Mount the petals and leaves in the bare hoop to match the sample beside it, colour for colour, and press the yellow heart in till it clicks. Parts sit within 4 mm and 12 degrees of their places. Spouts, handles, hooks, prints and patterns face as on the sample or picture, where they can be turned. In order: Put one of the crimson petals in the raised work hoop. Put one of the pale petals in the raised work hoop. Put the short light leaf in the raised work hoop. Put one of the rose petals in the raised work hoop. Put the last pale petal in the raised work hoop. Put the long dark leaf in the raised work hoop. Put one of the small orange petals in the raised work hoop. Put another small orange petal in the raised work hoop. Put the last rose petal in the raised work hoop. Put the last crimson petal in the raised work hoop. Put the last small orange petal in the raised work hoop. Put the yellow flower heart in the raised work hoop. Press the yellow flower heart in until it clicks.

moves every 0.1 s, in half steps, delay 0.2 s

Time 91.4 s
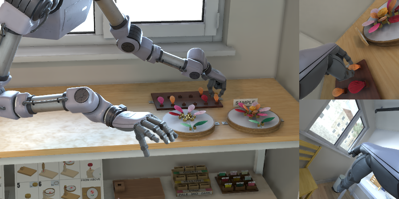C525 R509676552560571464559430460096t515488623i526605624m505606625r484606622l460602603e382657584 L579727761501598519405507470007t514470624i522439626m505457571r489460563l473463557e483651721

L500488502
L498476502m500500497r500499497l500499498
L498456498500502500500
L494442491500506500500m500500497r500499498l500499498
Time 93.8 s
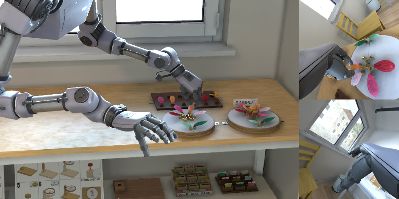C525 R509676552560571464559430460096t515488623i526605624m505606625r484606622l460602603e382657584 L549718717525595516427508568007t515470624i522440626m505455563r488458556l472460551e444650736

hold
L500502498500498498500
L498504498503496496500
L498506498503498496500
L498506500
L502506500
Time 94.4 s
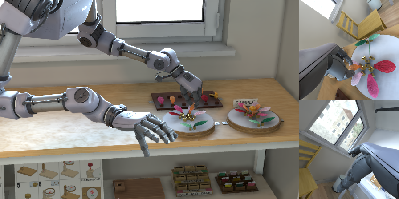C525 R509676552560571464559430460096t515488623i526605624m505606625r484606622l460602603e382657584 L549719716526595518426508566007t515470624i522440626m505455563r488458556l472460551e443651735

hold
L502504498
hold
L500504500503500496500
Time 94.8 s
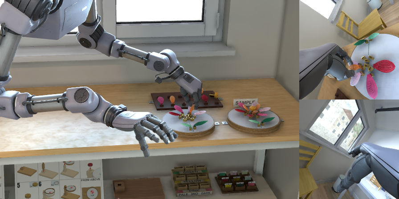C525 R509676552560571464559430460096t515488623i526605624m505606625r484606622l460602603e382657584 L549720716527595518426508567007t515470624i522440626m505455563r488458556l472460551e443652734

L498504500503500495500
L496504499503500496500
hold
hold
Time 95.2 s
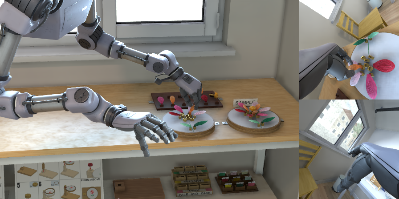C525 R509676552560571464559430460096t515488623i526605624m505606625r484606622l460602603e382657584 L549720716529594519426509567008t514470624i522440626m505455563r488458556l472460551e442652733

hold
hold
L498498500503498495500
L498494500504498491500
L496494499504500493500
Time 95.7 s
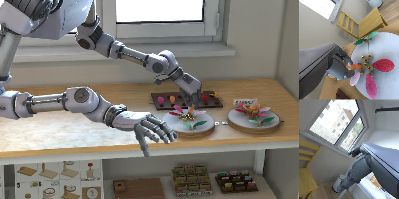C525 R509676552560571464559430460096t515488623i526605624m505606625r484606622l460602603e382657584 L549720716529594520426509567008t514470624i522440626m505455563r488458556l472460551e442652733

L500496500
L502500500
L502504498
L502504500
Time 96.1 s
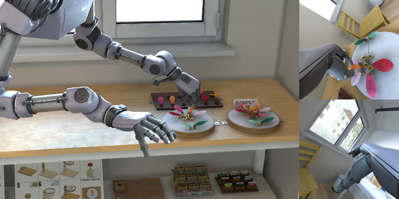C525 R509676552560571464559430460096t515488623i526605624m505606625r484606622l460602603e382657584 L549719716533592522426510567007t515470624i522440626m505455563r488458556l472460551e440653732

L502504500
L500504500502500498500
L498506498503500496500
L496504497503500496500
